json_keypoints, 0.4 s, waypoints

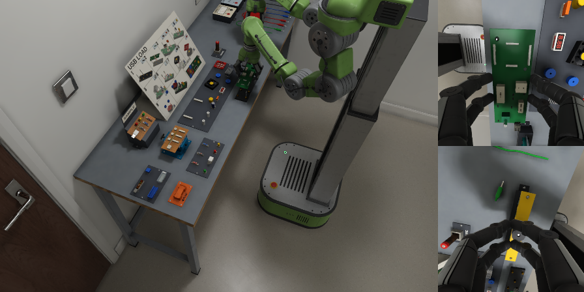R 467 -287 986, 0 0 -100, -97 -22 0, 0, tips 18 -7 146, 18 6 146, -18 6 146, -18 -7 146. L 395 10 939, 1 0 -100, 100 0 1, 55, tips 18 35 147, 18 -35 146, -18 -35 146, -18 35 146. Base. Camera 75 1136 1997, 22 -54 -81, -93 -38 -1
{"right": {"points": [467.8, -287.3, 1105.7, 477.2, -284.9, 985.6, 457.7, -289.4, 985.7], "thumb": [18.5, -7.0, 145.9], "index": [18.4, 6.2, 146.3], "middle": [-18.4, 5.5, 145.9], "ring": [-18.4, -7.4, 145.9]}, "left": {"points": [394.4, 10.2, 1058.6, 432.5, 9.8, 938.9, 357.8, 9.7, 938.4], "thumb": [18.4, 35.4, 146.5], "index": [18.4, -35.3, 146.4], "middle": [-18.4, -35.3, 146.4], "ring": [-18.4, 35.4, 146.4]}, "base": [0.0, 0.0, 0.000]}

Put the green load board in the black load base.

{"right": {"points": [467.7, -287.7, 1104.8, 477.3, -285.5, 984.8, 457.8, -289.8, 984.8], "thumb": [18.5, -4.5, 144.8], "index": [18.4, 2.1, 144.4], "middle": [-18.4, 2.1, 144.4], "ring": [-18.4, -4.6, 145.0]}, "left": {"points": [393.2, 9.4, 1042.6, 423.1, 9.0, 922.7, 363.5, 9.0, 922.6], "thumb": [18.4, 31.9, 145.5], "index": [18.4, -30.0, 145.7], "middle": [-18.4, -29.9, 145.7], "ring": [-18.4, 29.9, 145.7]}, "base": [0.4, 0.0, 0.000]}
